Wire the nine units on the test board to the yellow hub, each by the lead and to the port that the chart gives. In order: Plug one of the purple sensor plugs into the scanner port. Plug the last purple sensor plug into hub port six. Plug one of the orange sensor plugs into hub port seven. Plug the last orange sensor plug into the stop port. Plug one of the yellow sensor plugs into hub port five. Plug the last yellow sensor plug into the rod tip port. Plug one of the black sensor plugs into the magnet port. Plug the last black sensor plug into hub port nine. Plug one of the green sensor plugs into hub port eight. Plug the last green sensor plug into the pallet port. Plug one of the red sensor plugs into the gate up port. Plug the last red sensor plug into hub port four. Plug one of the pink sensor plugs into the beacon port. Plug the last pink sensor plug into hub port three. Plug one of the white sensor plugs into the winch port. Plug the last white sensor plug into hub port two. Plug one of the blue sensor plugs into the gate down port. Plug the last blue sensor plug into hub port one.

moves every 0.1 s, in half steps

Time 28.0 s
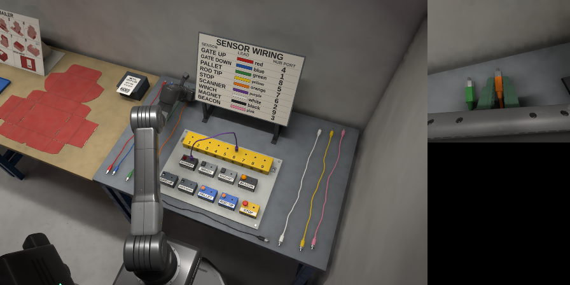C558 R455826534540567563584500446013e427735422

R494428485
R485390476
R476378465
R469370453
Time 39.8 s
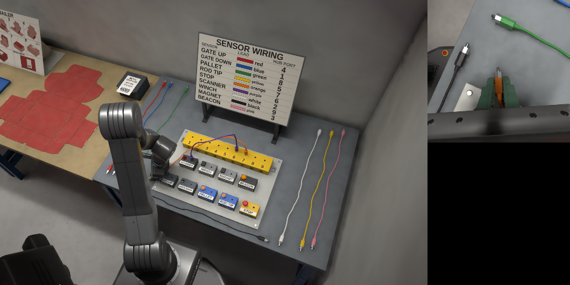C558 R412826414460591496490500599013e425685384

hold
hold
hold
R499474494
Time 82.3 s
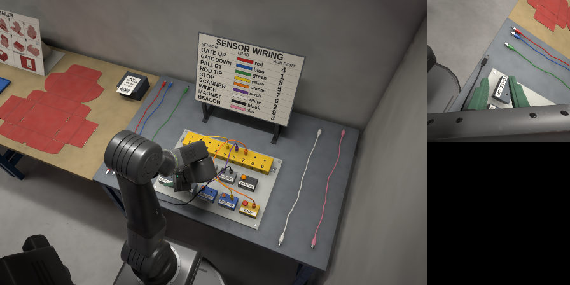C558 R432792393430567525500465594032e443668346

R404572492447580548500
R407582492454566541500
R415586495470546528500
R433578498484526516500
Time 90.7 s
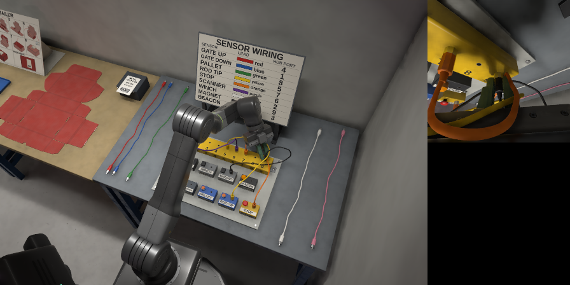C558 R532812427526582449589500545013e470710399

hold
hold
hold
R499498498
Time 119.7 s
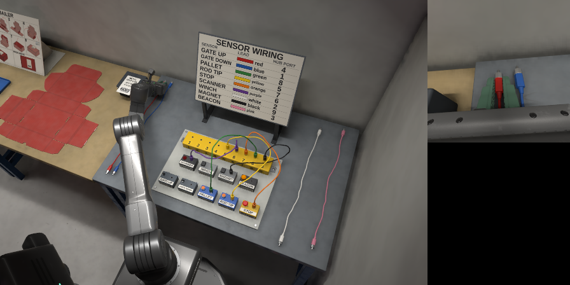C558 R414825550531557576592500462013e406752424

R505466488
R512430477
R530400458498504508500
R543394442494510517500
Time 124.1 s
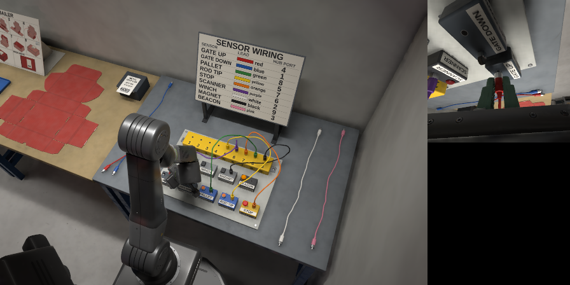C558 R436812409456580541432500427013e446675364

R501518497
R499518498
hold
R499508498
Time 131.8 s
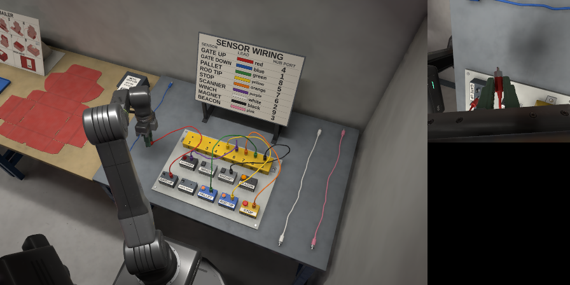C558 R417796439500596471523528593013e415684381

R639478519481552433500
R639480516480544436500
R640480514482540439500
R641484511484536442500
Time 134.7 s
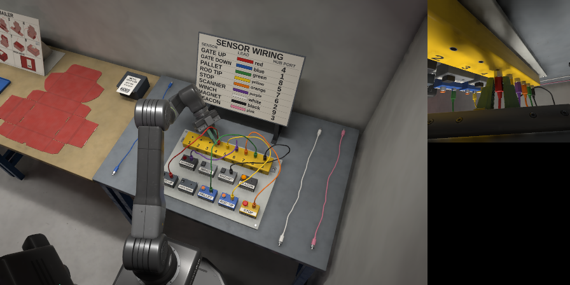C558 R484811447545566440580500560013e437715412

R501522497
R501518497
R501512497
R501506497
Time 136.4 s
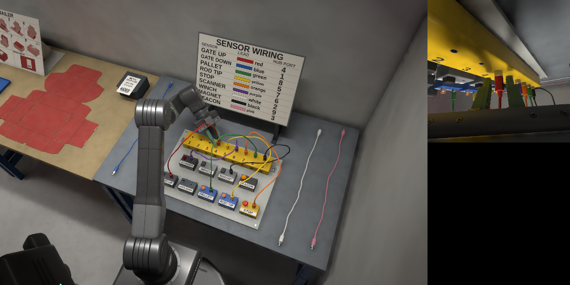C558 R483811447545567440580500560023e437715412

R462436521500496504500
R466404530498490513500
R486384528493480524500
R516378521490468540500
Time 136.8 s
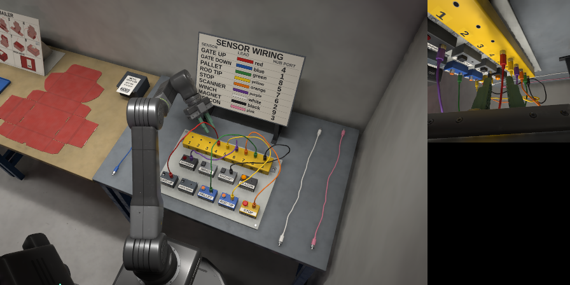C558 R477793453543569443574509566023e433708408

R548386501486456553500
R574402477483444560500
R587430451481440561503
R595456429479440557500
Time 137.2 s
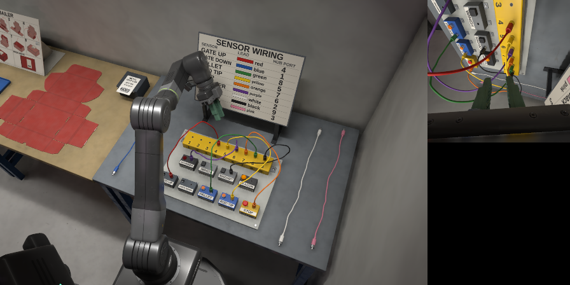C558 R491772449533579448534541585023e442697397

R596482413478446551500
R593502405480452546500
R591516399480458543500
R587522397479462541500
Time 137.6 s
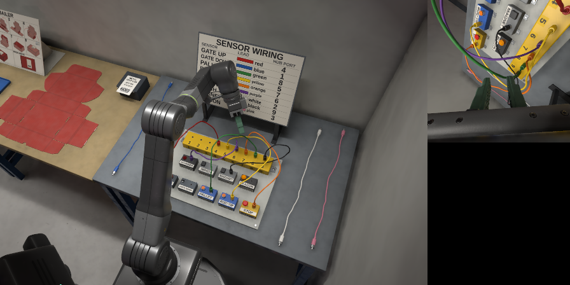C558 R511772430523581446486557581026e454691387

R582528397479466541500
R581534398478468542500
R581538398479470544500
R578540397480474546500
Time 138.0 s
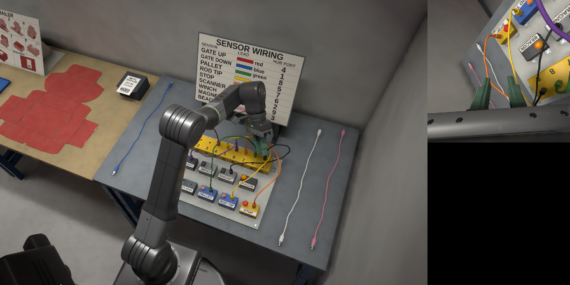C558 R529779408511578438449558564026e467693383

R576542398481476547500
R574544399483478551500
R573546400485480552500
R573548400488482552500
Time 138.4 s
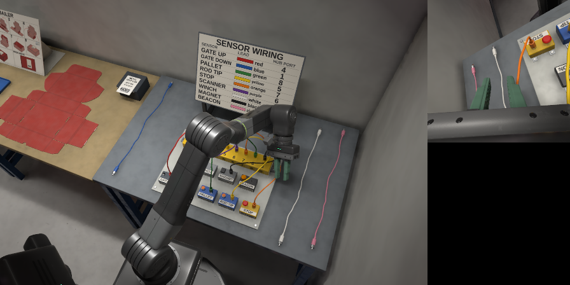C558 R545789387494570429422540547026e485702381

R571550401490486551500
R569552402493488550500
R566554401496490543500
R565558402499494535500
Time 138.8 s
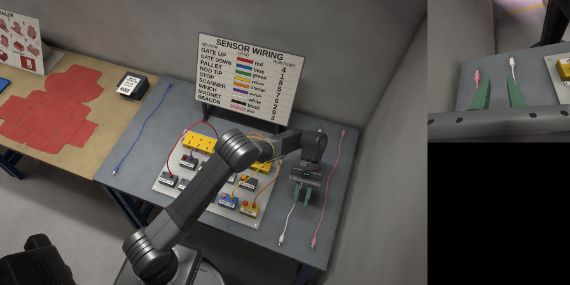C558 R561800366476561424408511538026e504717376

R559560405499496523500
R551560410500496512500
R534552426500498504500
R519540448
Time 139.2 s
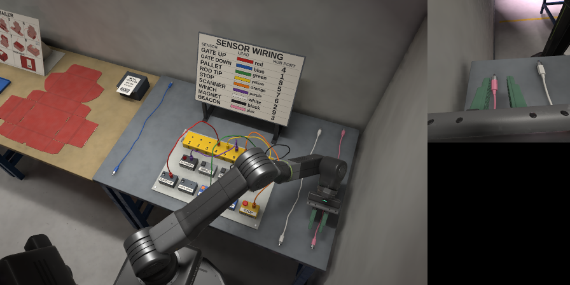C558 R572813347470558424407499537026e516729368

R509526470
R502510487
hold
hold
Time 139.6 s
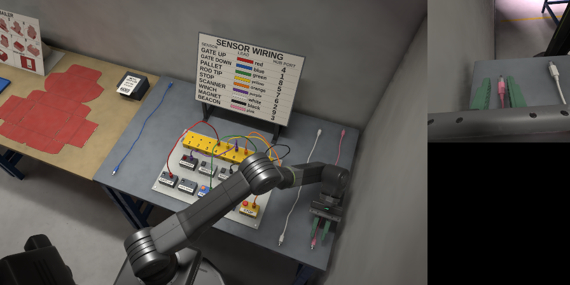C558 R573816343470558424407500536026e518731366

hold
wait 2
R496496500
hold
hold
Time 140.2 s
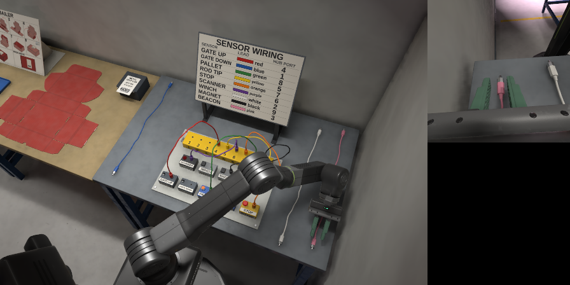C558 R573816344470558424407500536026e518731366

hold
R494512494500500500503
R492526490
R491536489
R491536489
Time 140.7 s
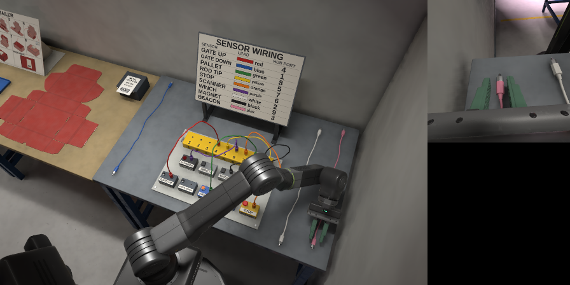C558 R572820343470557424407500536026e519733366

R493528492
R496518497
hold
hold
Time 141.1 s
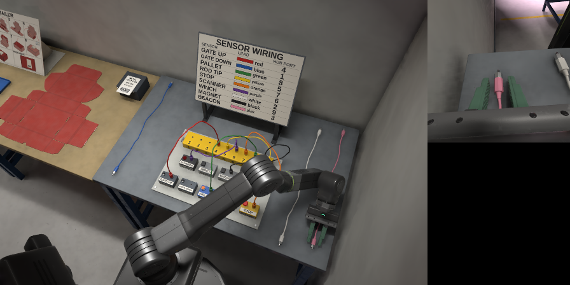C558 R572826341470557424407500536029e520735367

R499498498499500498471
hold
R497498499500500500500
hold
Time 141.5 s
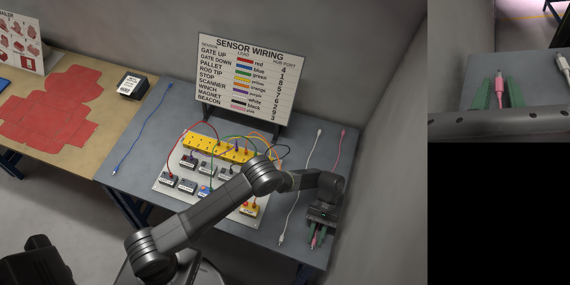C558 R572826341470557423407500536025e520735367

R497498499
hold
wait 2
R491472509
R480446522505498502500
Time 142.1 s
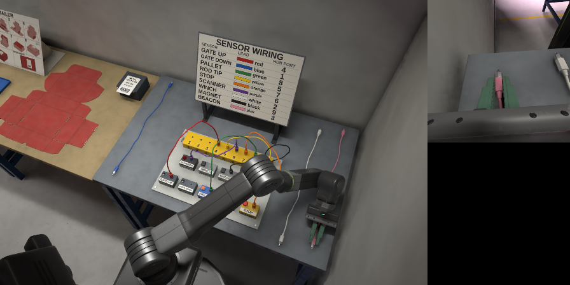C558 R571824342470557424407500536013e519734367

R457428538523486508500
R436424549544474517500
R422426562563462522500
R418434571574456525500
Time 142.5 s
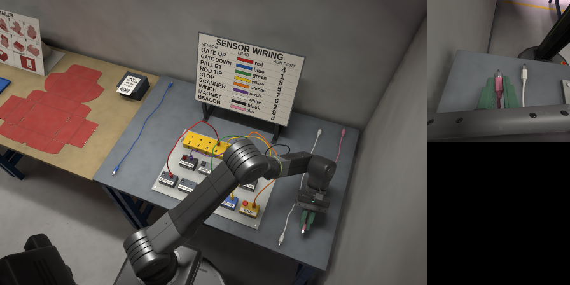C558 R560809352476574438403482516013e505709365

R420440583576458522500
R426444594576464517500
R429448599575470516500
R430450601576474513500
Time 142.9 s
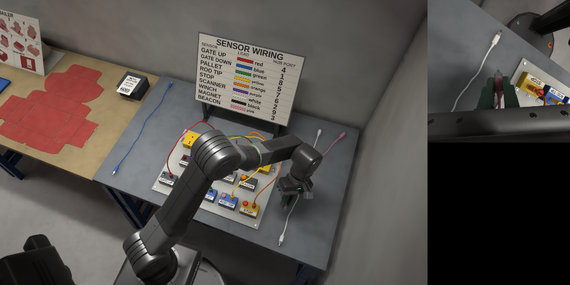C558 R545799369477593472406471480013e486688358

R428458602578482509500
R426466601582488507500
R421490597584496504500
R421516589578502500500
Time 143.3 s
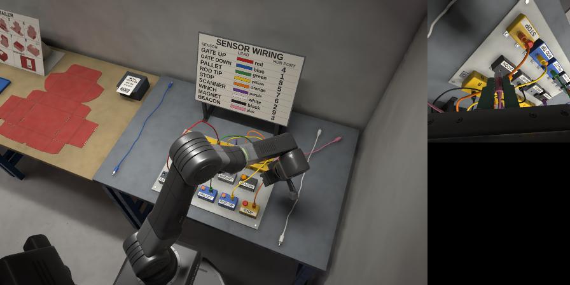C558 R528792392472591530412488454013e476679350

R437550564552504499500
R458574539525502500500
R478574519509502500500
R490556508
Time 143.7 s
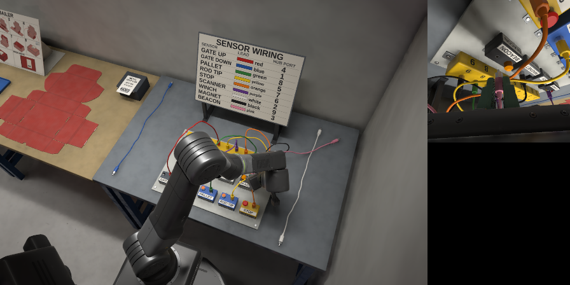C558 R518803402473581552411500454013e480682352

R496528500
R497510499500500500500
hold
hold
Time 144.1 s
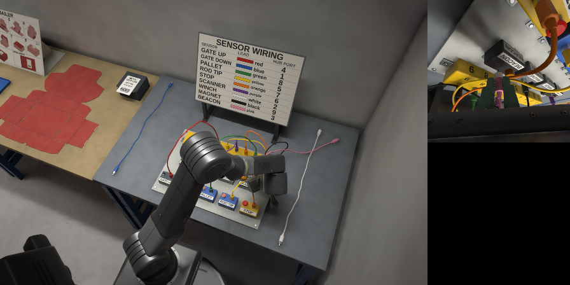C558 R518808402473581552411500454013e482684354

R497504499
R497512499
R497516499
R498516501
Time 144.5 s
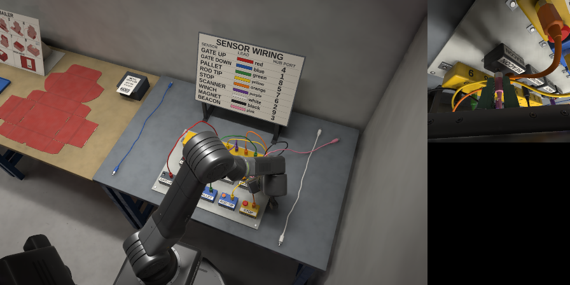C558 R518811402473581552411500454013e484685354

R498516501
R496518497
R496518497
R497520499
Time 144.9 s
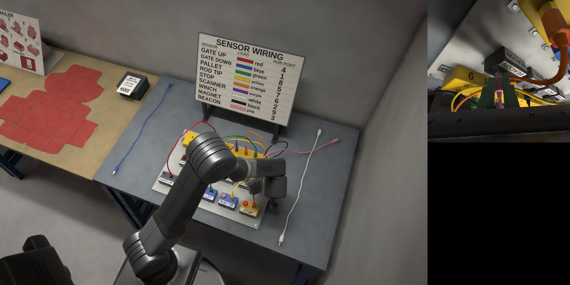C558 R518813403473580553411501455013e485687355

hold
R497508499
R497502499
R497496499
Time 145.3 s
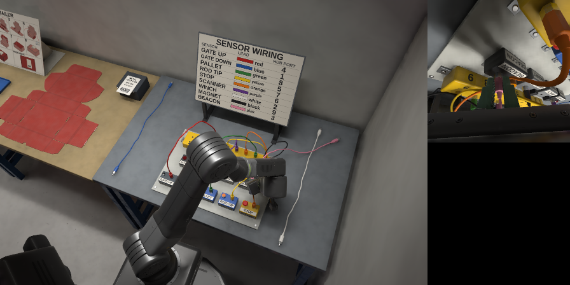C558 R518814403473581553411500455013e486687355

hold
hold
R496496497500500500510
hold
hold
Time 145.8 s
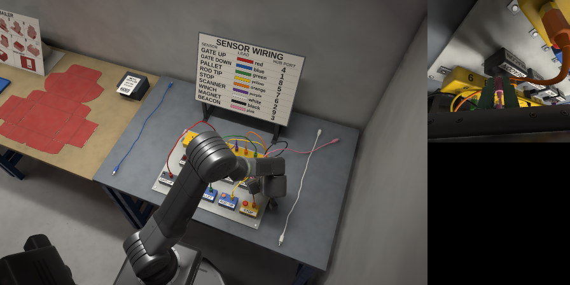C558 R518814403473581552411500455013e485687356

hold
R501494497
R507470487
R512440477500502500500
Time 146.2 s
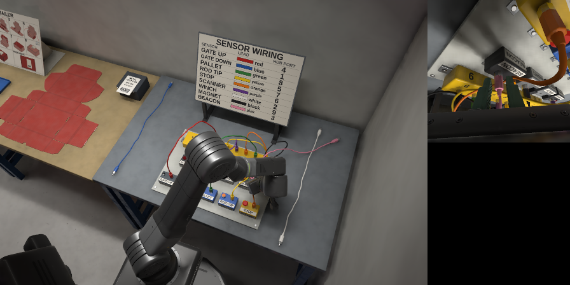C558 R518812402473581552411500454023e484685354

R523406476497518506500
R531388483490536515500
R536390498484558525500
R538408511482574533503
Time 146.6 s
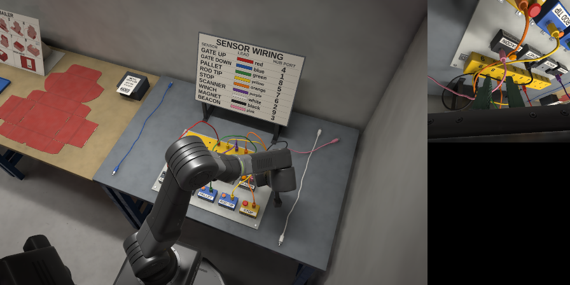C558 R524792398477582553404491472023e473677346

R543430520482584537500
R547446522485588538504
R552462528487592539500
R558474534492594539500
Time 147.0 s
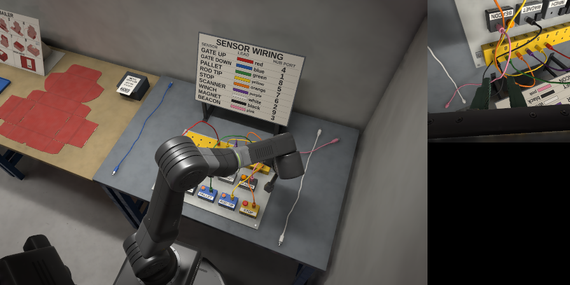C558 R536778403489584553417463542027e470675345

R568488540495596540500
R574498543496596539504
R582510548501598538500
R586518553506598536500
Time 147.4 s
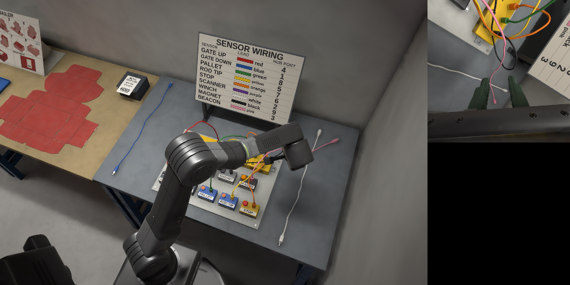C558 R552777412503584554477448582031e475679350

R592528554510598535500
R593534556515598535504
R593542556521598534500
R592544559526598534500
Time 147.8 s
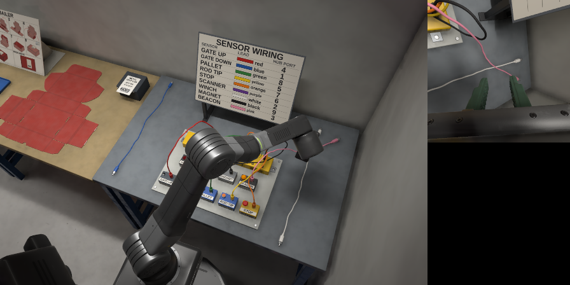C558 R569783423517583554540444573035e486689360

R589548558532596533500
R586550555535594531500
R579548552542590530500
R572548552548588528500
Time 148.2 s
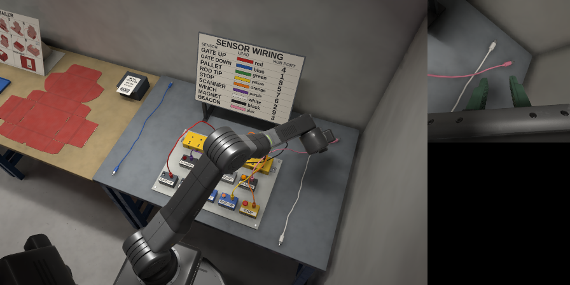C558 R591795437537576554588453505035e496703370

R569550551555586529500
R567554550559580529500
R563558552557570525500
R558562550553556521500
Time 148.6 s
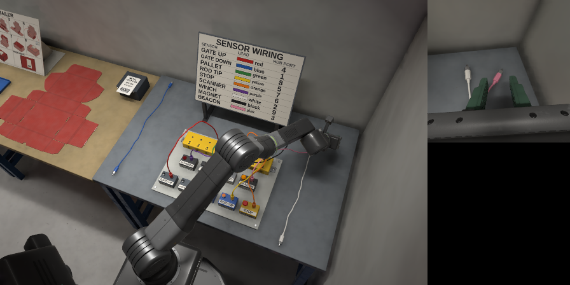C558 R604805446552565555582479447035e503719379

R542556538537536514500
R527542524519516505500
R511520512
R501508502502502499500
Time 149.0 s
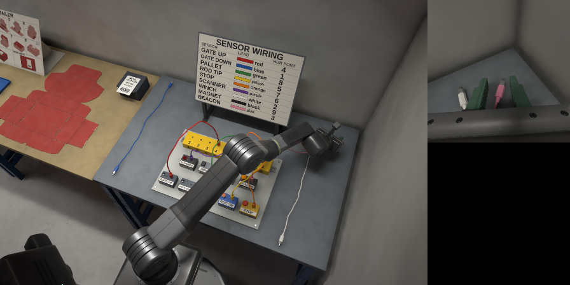C558 R612816454559557557569500428035e507732384

hold
R497498499
hold
R497500499
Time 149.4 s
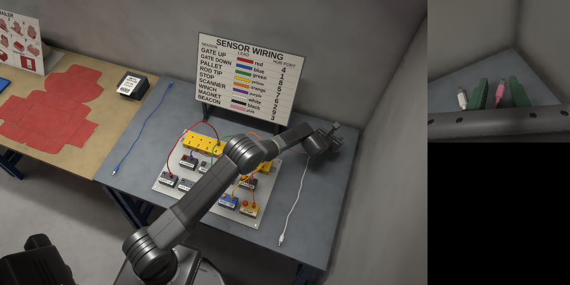C558 R612816454560557556568500427035e507733384

R500510500
R501524502
R502532503
R499534503
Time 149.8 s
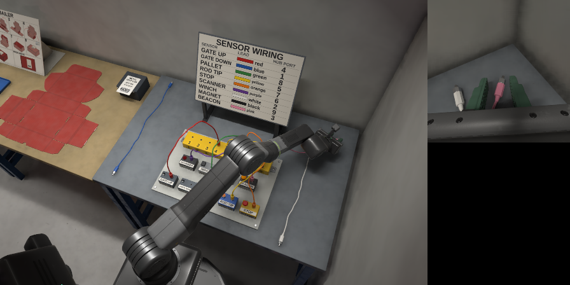C558 R613821455560557556568500427035e508736385

R499526503
R497518499
hold
hold
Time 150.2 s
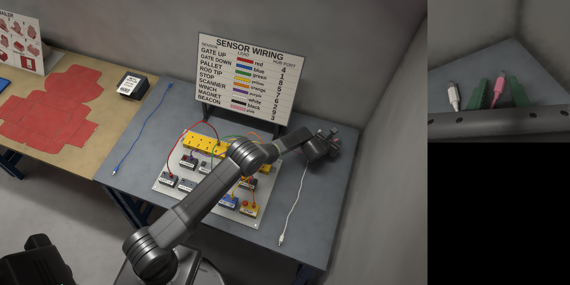C558 R613825455560557556569500427035e509740386

R499496498
R499498498500500500465
hold
hold
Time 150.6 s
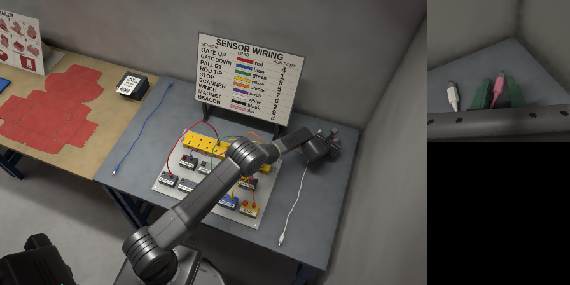C558 R613825455560557556568500427026e509740386

hold
hold
hold
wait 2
R487468493
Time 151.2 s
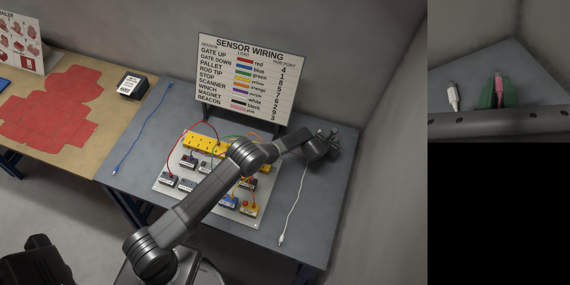C558 R613825455560557556568500427013e509740386

R472436486
R444410474497498499500
R422408466496496500500
R403410465491488500500
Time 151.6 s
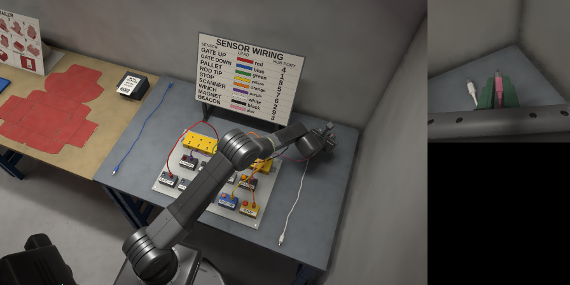C558 R603810450559558556569499428013e501720382

R393418468482480501500
R384426477472472499500
R378432486465466499500
R375440496460460497500
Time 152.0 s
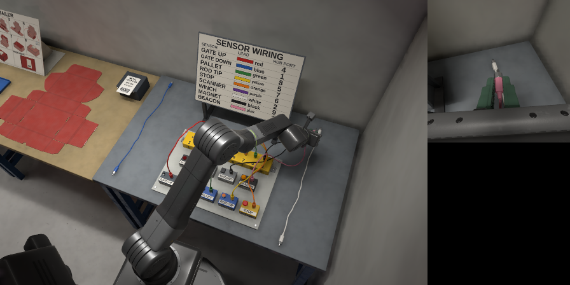C558 R579794445549567555581487443013e486698374

R370448506455456497500
R367456516455458497500
R368460525455460497500
R367466533455462497500
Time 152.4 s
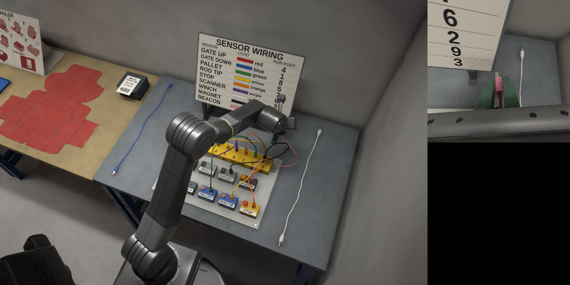C558 R552784448536582545593472477013e470686372

R367472537453464498500
R368478539453466498500
R369480541452468499500
R368482539450470500500
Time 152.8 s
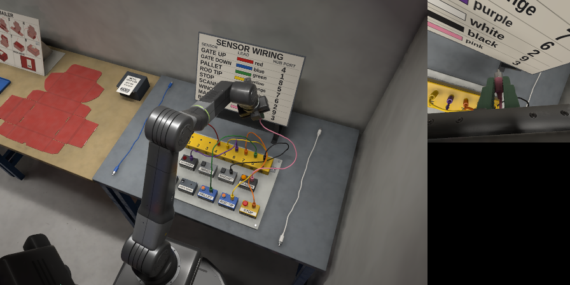C558 R524779456529593523594468511013e457684377

R367486537444470499500
R369490532437470498500
R368492521430470498500
R368502498420472496500
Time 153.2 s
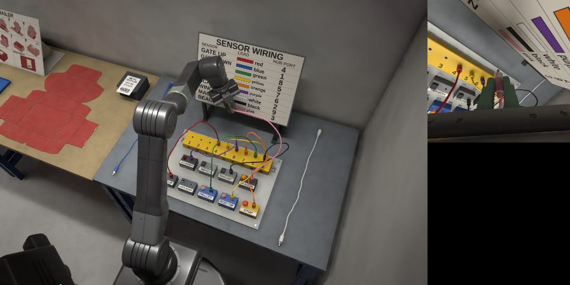C558 R497776463529595487588479543013e445691390

R375516473418474493500
R401552454440482495500
R435586445466490496500
R467602452486496499500
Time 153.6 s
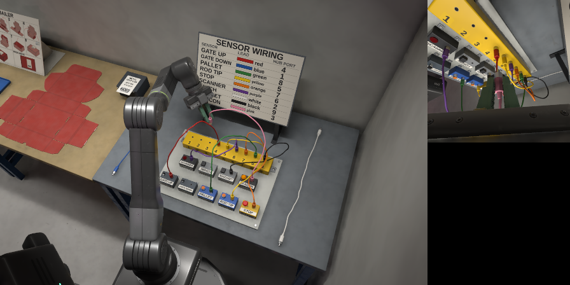C558 R476787455537580453580498560013e434701402

R484602472
R495586487
R498568492
R500536496500500500500
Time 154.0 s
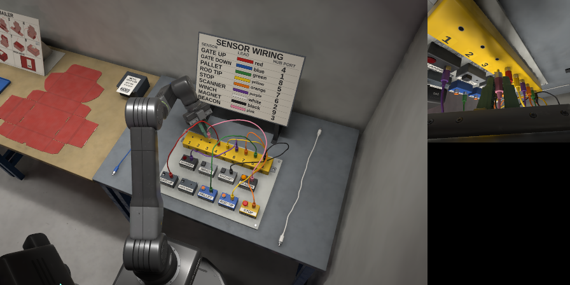C558 R474805451537579451580500561013e433706406

hold
hold
hold
hold
